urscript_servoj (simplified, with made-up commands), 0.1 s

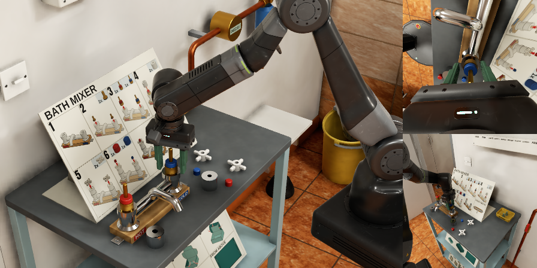R joints -47 40 83 0 58 108, 461 329 94, 0 0 -100, 88 48 0, 50. Torso joints 470. Base. Camera -500 1161 1046, 59 -58 -56, -70 -72 0
servoj([-0.8130, 0.6925, 1.4437, -0.0016, 1.0050, 1.8849])
rq_move(138)
set_torso([0.470])
set_base([0.000, 0.000, 0.0000])

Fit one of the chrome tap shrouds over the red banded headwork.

servoj([-0.8131, 0.6819, 1.4374, -0.0016, 1.0219, 1.8849])
set_base([0.000, 0.000, -0.0001])
